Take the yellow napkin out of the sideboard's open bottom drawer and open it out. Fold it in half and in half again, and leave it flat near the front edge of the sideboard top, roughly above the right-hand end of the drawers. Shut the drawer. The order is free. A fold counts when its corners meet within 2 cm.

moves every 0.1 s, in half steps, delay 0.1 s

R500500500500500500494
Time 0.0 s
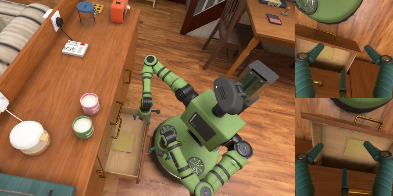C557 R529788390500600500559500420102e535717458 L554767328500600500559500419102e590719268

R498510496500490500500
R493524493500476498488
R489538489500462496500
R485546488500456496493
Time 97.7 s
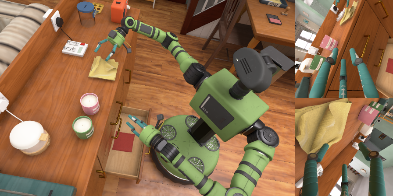C557 R466678429452546425560456434081e558680472 L506689339432521570571541557034e600676257

R550532551498462500500
R531542527498466502500
R516536498492472503500
R504520479483480506500
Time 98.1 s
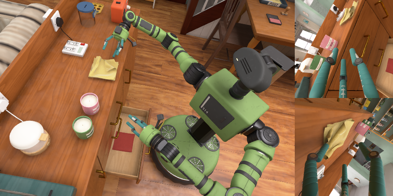C557 R475684437470544416574455450081e557680472 L506689339432521570571541557034e600676257

R497502472471492509500
R491492475467504510500e512534499
R484490482473516509500
R474492485483524506500
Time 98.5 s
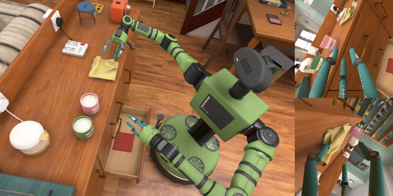C557 R474684433470530410577452458081e558684471 L506689339432521570571541557034e600676257

R466496486492532503500
R464500488496536500500
R473500493498528500500
hold
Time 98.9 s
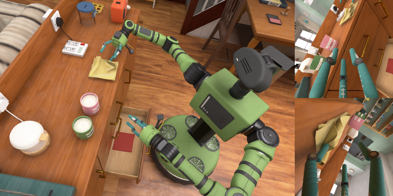C557 R469683431454525415570451448081e562687472 L506689339432521570571541557034e600676257

hold
hold
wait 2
R508502495498510502500
R513504493494520505500
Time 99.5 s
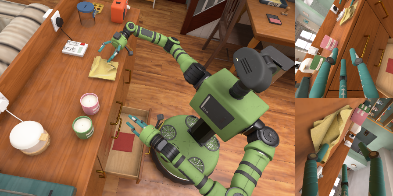C557 R467683431450524417568451445081e564688473 L506689339432521570571541557034e600676257

R519504492492526505500
R520502496492524505500
R514500499496516502500
R508500499498508502500
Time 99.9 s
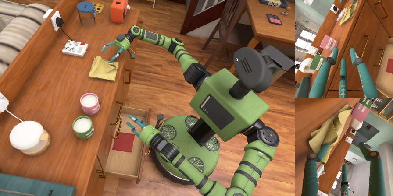C557 R470684429439520423562451438081e573691474 L506689339432521570571541557034e600676257

hold
hold
hold
R498504498506500495500
